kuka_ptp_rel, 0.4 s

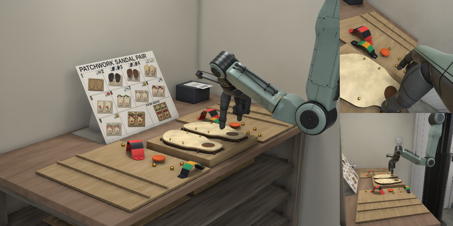R joints 35 -1 116 -40 -108 78, 329 -327 88, 5 -4 -100, -59 -81 1, 64, tips 20 -1 149, 20 112 150, 8 52 90, -13 48 80. Torso joints 738. Base. Camera 491 1506 673, 3 -96 -29, -100 -3 1

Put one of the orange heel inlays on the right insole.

PTP_REL {A1 6.44, A2 -2.61, A3 2.08, A4 5.80, A5 12.62, A6 -16.88}
GRIP(41.3)
SET_thumb({thumb_x 0.1, thumb_y 12.5, thumb_z -6.7})
SET_index({index_x 1.0, index_y -13.4, index_z -12.0})
